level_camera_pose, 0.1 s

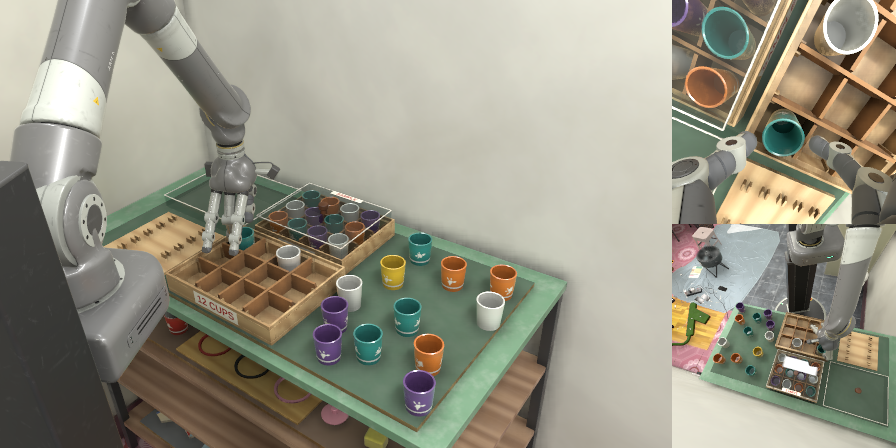R -251 732 1210, 0 100 -1, -22 -1 -98, 60, tips 0 -44 176, 30 126 155, 0 40 179, -30 127 155. Base. Camera 835, -2 52 85, 100 5 0
R437683552500600499478499402060t500500500i500500500m500500500r500500500 B500500500

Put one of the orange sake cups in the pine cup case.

R444678550500600499481499402066t500498500i500499501m500504500r500499501
